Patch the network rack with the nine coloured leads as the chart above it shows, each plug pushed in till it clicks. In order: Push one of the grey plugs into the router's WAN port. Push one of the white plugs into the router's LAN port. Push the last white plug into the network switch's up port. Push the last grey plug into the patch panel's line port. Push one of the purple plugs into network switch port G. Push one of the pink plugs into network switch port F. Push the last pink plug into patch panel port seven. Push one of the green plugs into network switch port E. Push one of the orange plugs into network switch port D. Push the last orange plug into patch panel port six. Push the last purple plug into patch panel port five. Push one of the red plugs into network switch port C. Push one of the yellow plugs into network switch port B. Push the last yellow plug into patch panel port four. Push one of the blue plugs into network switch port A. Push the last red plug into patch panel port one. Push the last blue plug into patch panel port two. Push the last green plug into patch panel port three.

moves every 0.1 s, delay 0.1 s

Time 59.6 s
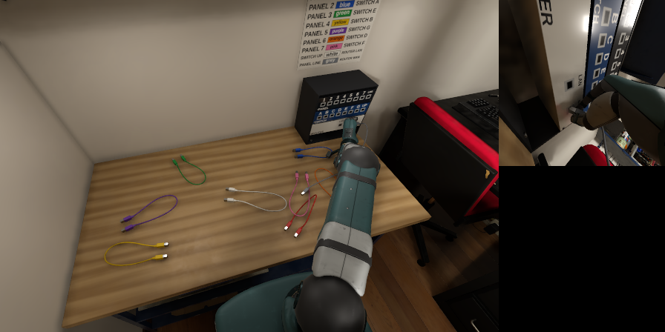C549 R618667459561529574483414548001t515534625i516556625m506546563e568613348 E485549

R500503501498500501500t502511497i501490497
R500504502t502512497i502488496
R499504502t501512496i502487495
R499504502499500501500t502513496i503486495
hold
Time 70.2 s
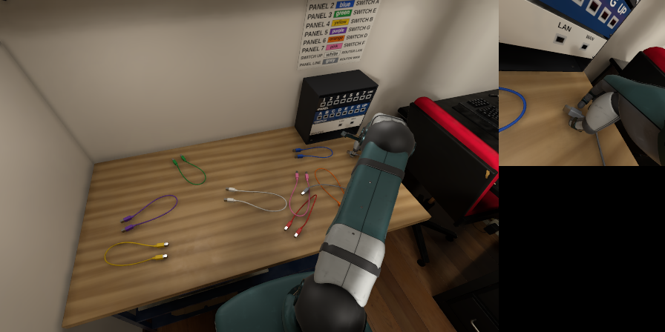C549 R616687433491599508561500579013t515527624i515567625m506544574e571586339 E485549

hold
R498499500t500505500i500495500
R497498500
Rt500505500i500495500
Rt500504500i501495500
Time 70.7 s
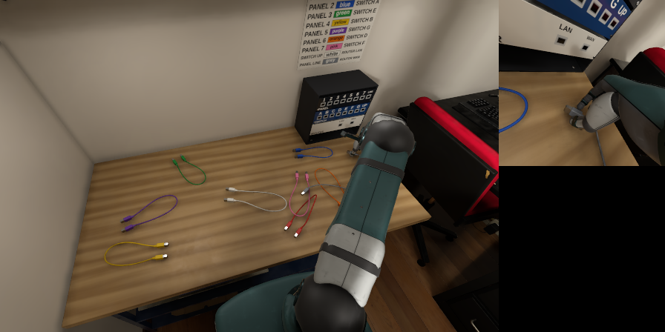C549 R615687433491599507561500580007t515531624i515563626m506544574e571586339 E485549

Rt500504500i501495500
Rt499504500i500495500
hold
Rt500504499i500496499m500500499
Ri501496498m500500497
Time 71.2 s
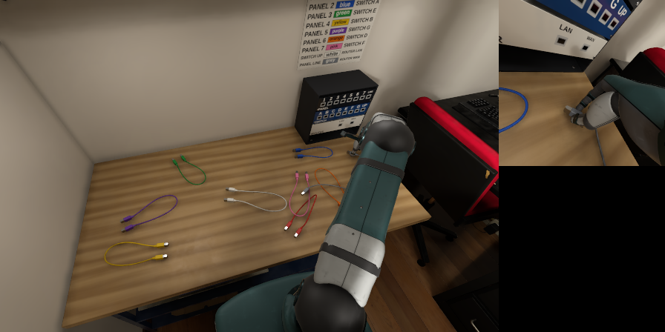C549 R615687433491599507561500580002t515534625i516559626m506544574e571586339 E485549

Rt501506498i501494498
R500501499502505503500m500500497
R501502498506511506500m500500497
R501503498509516509500
R501504497512519511500
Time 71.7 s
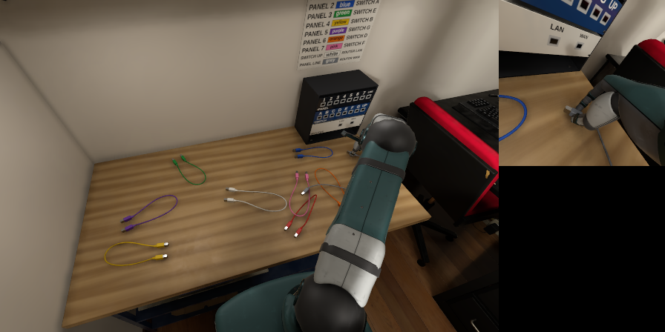C549 R615687432486598515569499572001t515534625i516558626m506544570e571585339 E485549

R501504497514520511500
R501504496516519511500
R501504496517518510500
R501504496518517510500
R500505496520515509500
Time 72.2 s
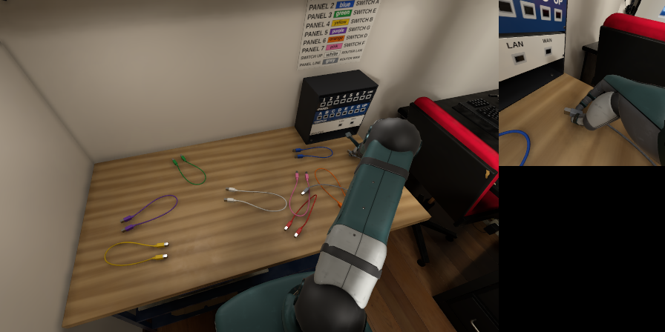C549 R615688432478585548590499543001t515535624i516558626m506544569e572583338 E485549

R500505496520513507500
R500504497516509505500
R500504498512506504500
R500503499507503502500
R500502500503501501500
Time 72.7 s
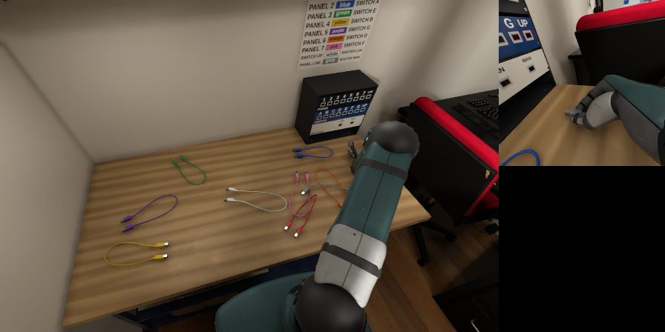C549 R615688432481564574597500526001t515535624i516558626m506544569e573586338 E485549

hold
hold
hold
hold
hold
hold
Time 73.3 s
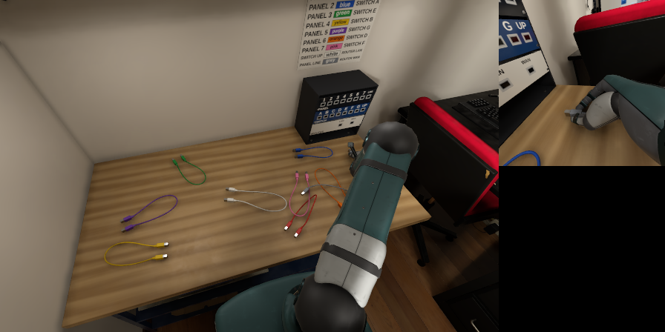C549 R615688432481563575597500525001t515535624i516558626m506544569e573586338 E485549

hold
R500500500500499499500t501509498i501492498m500500499
R500494501500497493500t501514496i502487496m500500497
R500487502501494487500t501515495i502486495
R500478503502492479500m500500497
R500473505502490473500m500500497
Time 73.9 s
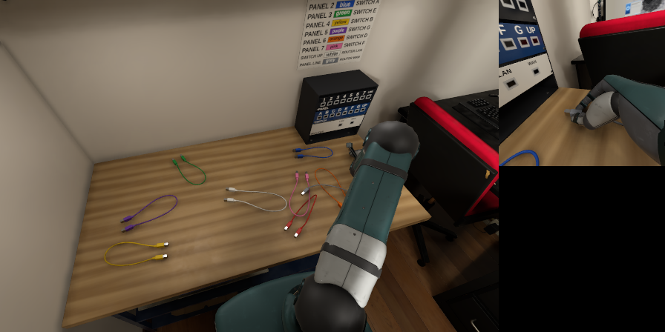C549 R615686432484564575595490529000t515536624i516557626m506544567e572585338 E485549

R499475507502490470500
R499478508502491469500m500501498
R499482508502493468500
R499484509503495468500
R499487510503496468500
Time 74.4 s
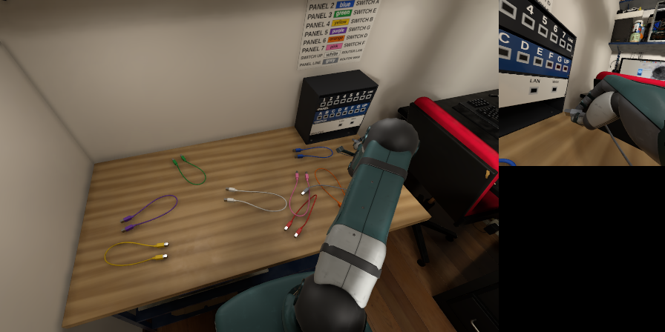C549 R616673435508565576569441543000t515536624i516557626m506545564e571584338 E485549

R499488511502498468500
R498490512502499468500
R498491514504501468500
R498495519505502471500
R497499524505502476500
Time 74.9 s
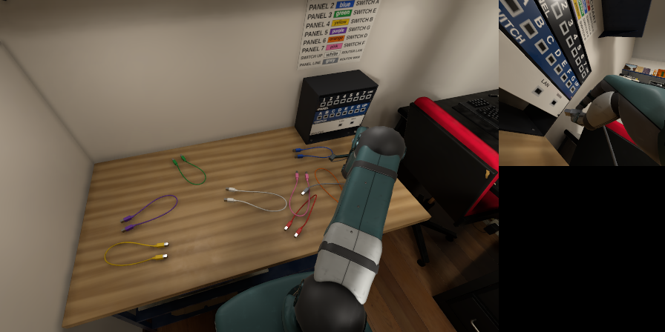C549 R617666442541546579520411541001t515536624i516557626m506546564e571594342 E485549

R496503525504501485500
R496505522504500493500
R497504513
hold
R499500500500500500500
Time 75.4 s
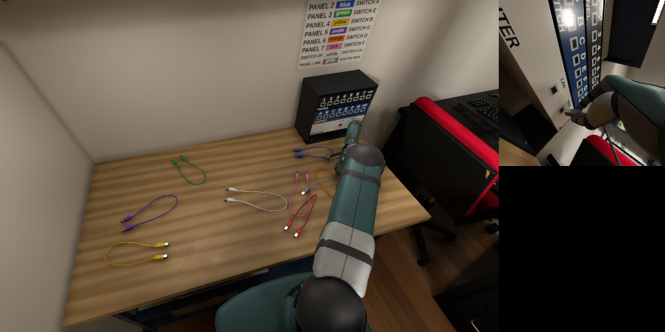C549 R616666453552529581497406535001t515536624i516557626m506546564e569610346 E485549

hold
hold
hold
hold
hold
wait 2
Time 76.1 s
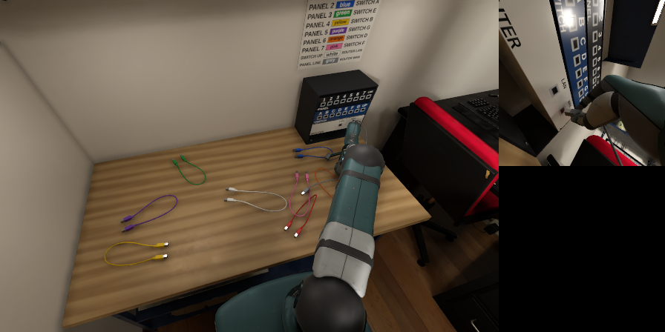C549 R616666453552529581497406535001t515536624i516557626m506546564e569610347 E485549

hold
hold
R500500501
R499500503499501498500
R499500505497501496500
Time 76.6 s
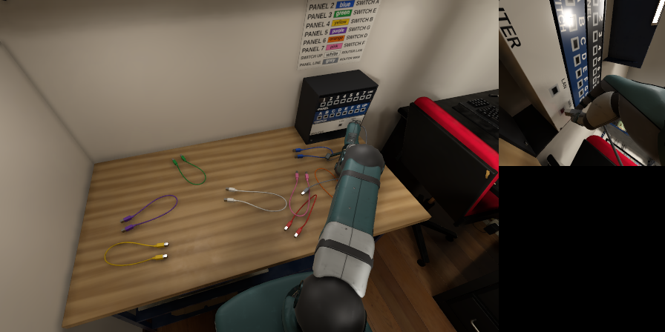C549 R616666453552528581497406535001t515536624i516557626m506546564e569610347 E485549

R499500505497501496500
R499500504498501497500
R499500504
R500499503
R501499502
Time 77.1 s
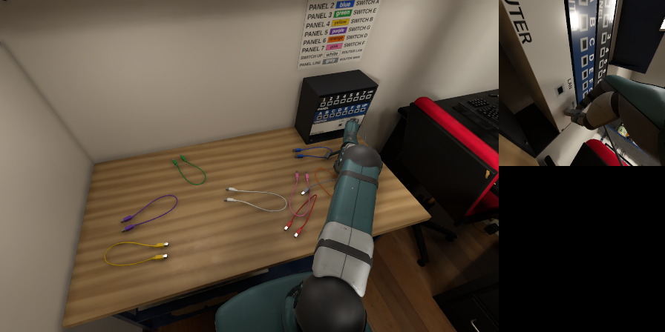C549 R616666456554529579493408538001t515536624i516557626m506546564e568611347 E485549

R502499502
hold
R501500501
R502499501501500499500
hold
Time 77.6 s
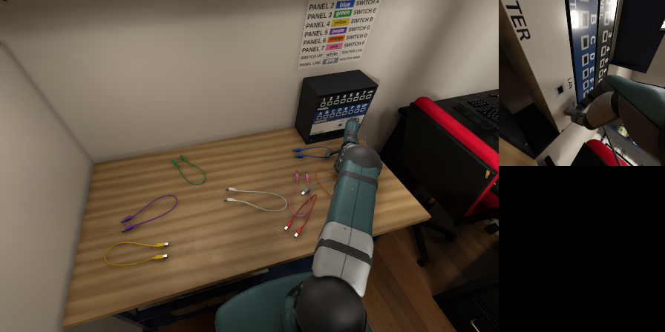C549 R617666457554528579493408538001t515536624i516557626m506546564e569612347 E485549

R501499501
R500498501501500500500
hold
R499499501
Rt504514496m500500499
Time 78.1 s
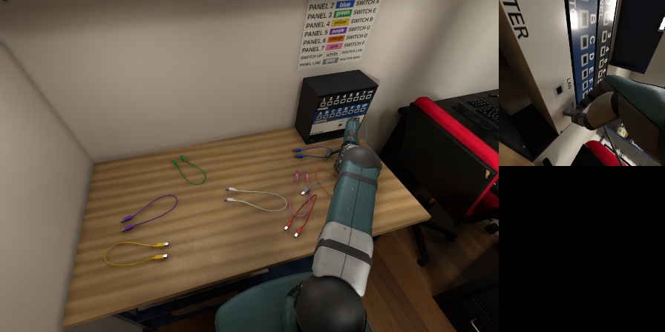C549 R617666457555527579492407537001t514535624i516557626m506546564e569613347 E485549

hold
R500500501
hold
hold
hold
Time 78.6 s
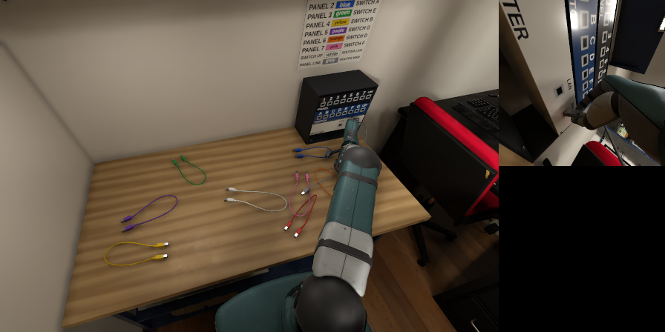C549 R617665457554527579492407537001t514535625i516556625m506546563e568613347 E485549

hold
hold
hold
hold
R500500501501500500500
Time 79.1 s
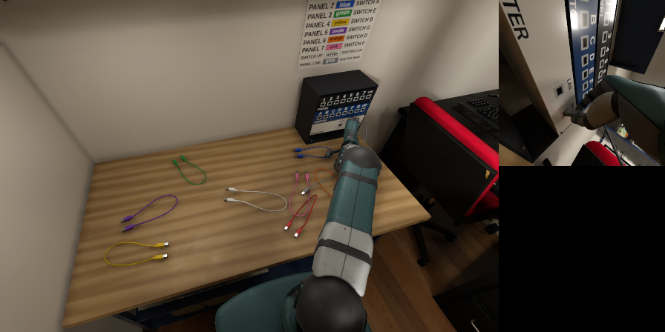C549 R617665457554527579492407537001t514535625i516556625m506546563e568613347 E485549

R500501501502499501500
R500501501502499501500
R499501502
R499501502t505514496i502489496
R500502503499500500500
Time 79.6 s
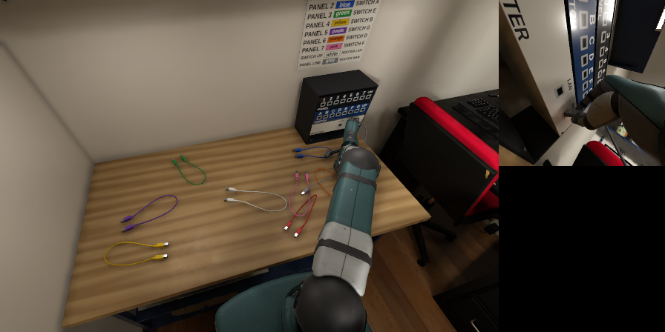C549 R616666457554526580492407535001t514535625i516556625m506546563e568614347 E485549

R500503503
R500504503498500500500
R500505503498500499500
R500505503498500499500
R500505503498500500500
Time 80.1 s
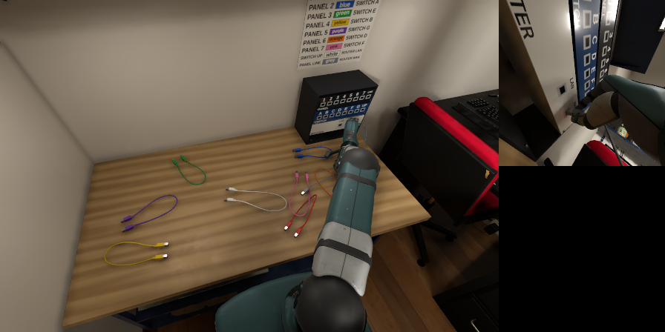C549 R616667458554527579492407537001t515536625i516557626m506546563e568614348 E485549

R500505503497500500500
R500506503
R499506503498500500500
R499506504498500500500
R500504504
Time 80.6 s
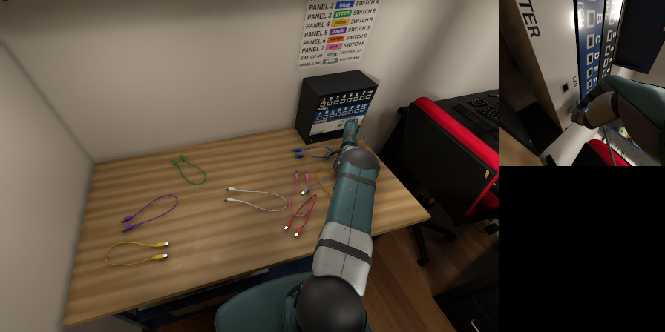C549 R617668458555529578492409540001t515536625i516558626m506546563e568614348 E485549

R499503504
R499502504500500500500
R499501505
hold
R499502504500500501500
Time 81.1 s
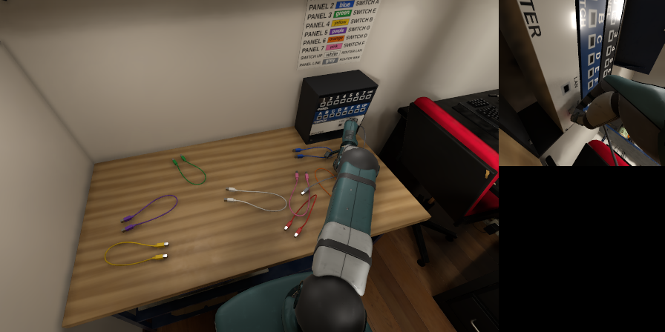C549 R616668459555529578491409540001t516536625i516557626m506546563e568614348 E485549

R499501504
R499502503500500500500
hold
hold
hold
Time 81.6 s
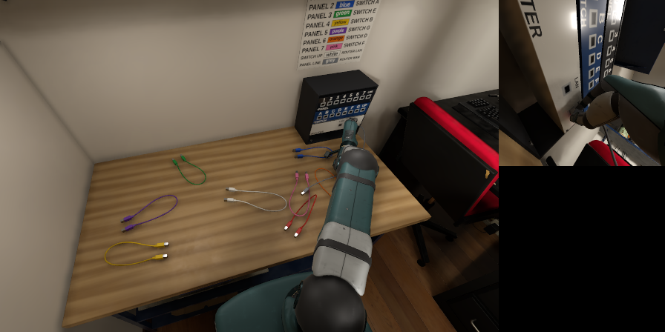C549 R616668459554529579492408539001t517535625i516557625m506546563e568615348 E485549

hold
R500501501t500507498i501494498
R500500500t500501500i500501500
R500500500t500498500i500503500
R500501499499500501500t500497500i500505500
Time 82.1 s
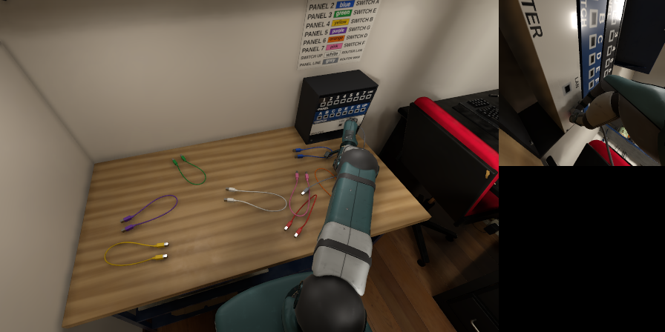C549 R616668459554529579492408539003t517533625i516557625m506546563e568615347 E485549

R500502498500500502500t499491499i499511500m500500502
R500502497500499503500t498486499i499517500m500498506
R499502496500499504500t498490499i499517499m500499504
R498500496501499505500t499496499i500513499m500499506
R497500496501498507500i500508500m500500506
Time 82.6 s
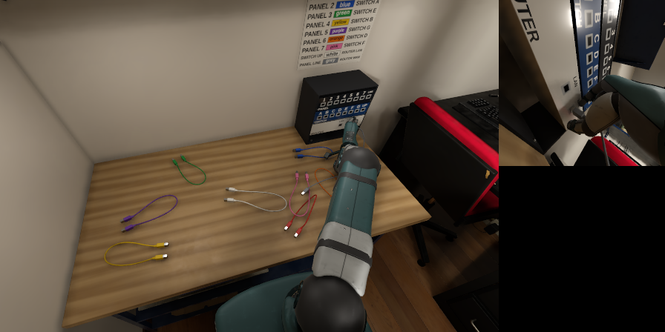C549 R616669457552532579496408539024t516521624i515575625m506544567e568613347 E485549

R496500496501497509500t500501500
R495498494502496514500i500496501m500500503
R495495493503495520500i500493501m500500502
R498495494503496523500
R502496497502496524500i500496500
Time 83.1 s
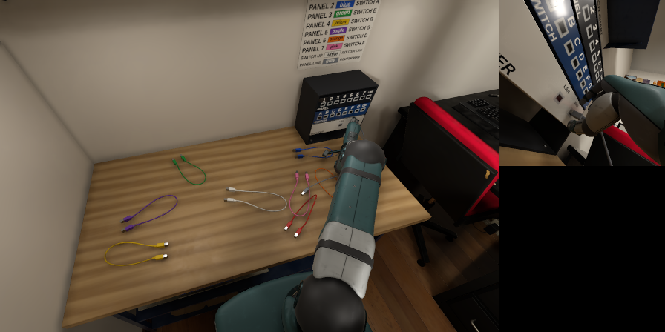C549 R613668454536541584519409536023t515521624i515575625m506544574e568607347 E485549

R504496498503497524500
R504495498503498524500
R504496498503498525500
R504496499504499525500
R505498499504500525500
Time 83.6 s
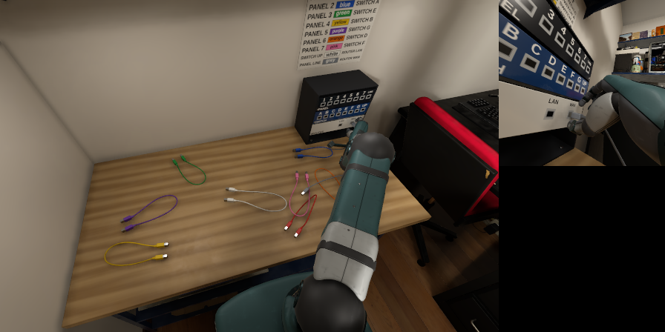C549 R614666453511546588557425533022t515521624i515573625m506544574e569599345 E485549

R506497499503500524500
R506498500503501524500
R505499500504501525500
R505499500504502525500
R506500500504503524500
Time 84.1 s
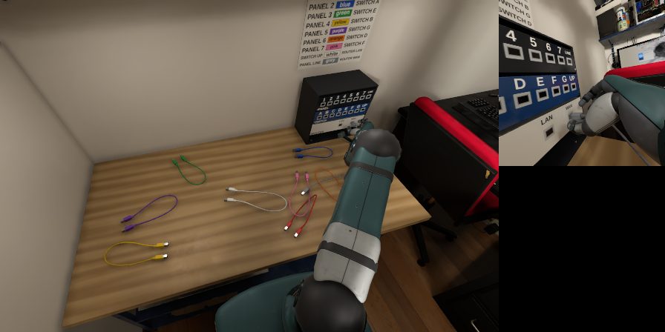C549 R616665453491540591586457527022t515521624i515573625m506544574e570595343 E485549

R506501501504503524500
R506501501504504523500
R505501500503504520500
R504500500502503515500
R503500500501502508500
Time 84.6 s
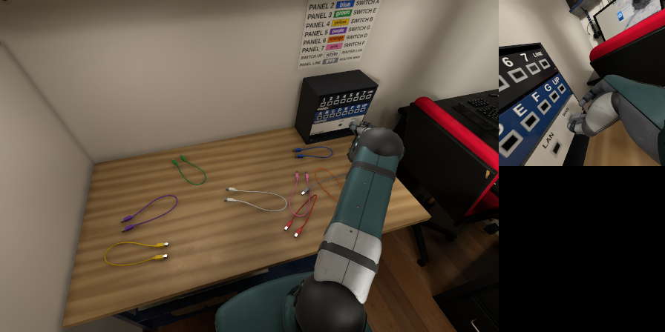C549 R618665454482528594598495520022t515521624i515573625m506544574e571593342 E485549

hold
hold
R500500500500500500500
hold
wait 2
R500502501t500504500i500495500
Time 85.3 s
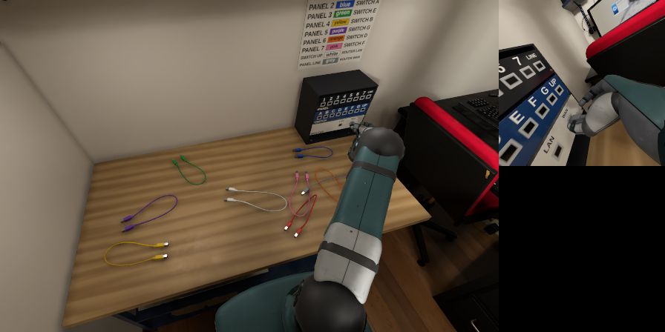C549 R618665454482526595598500519022t515521624i515573625m506544574e571593342 E485549

R500505503
R500507504t500501500i500499500
R499508504t500505499i501495499m500500499
R499507503t500501500i500498500m500499500
R500505502500500500500t500505499i500494499m500500499
